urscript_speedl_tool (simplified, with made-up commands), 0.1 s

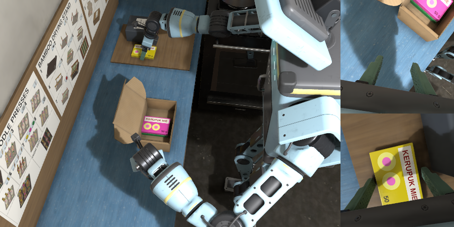R -149 1223 1208, -30 95 6, 18 -1 98, 93. L -97 1112 529, -8 93 35, 96 -3 28, 56. Base. Camera 2048, -1 83 56, 100 1 0

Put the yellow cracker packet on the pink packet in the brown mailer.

right: speedl(in_tool([-0.007, 0.003, 0.002, 0.00, 0.00, 0.00]), a=5)
right: rq_move(52)
left: speedl(in_tool([0.000, 0.000, 0.000, 0.00, 0.00, 0.00]), a=5)
left: rq_move(124)
set_base([0.000, 0.000, 0.00])
